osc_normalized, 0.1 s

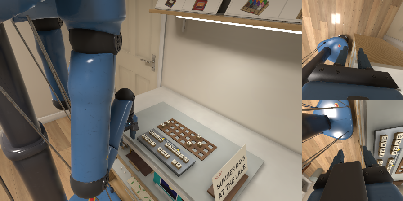R 226 -103 936, 0 0 -100, 100 1 0, 60. L 249 459 919, 0 0 -100, 100 0 0, 34. Base. Camera -104 -613 1502, 59 63 -51, 75 -66 4

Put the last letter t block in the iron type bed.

done
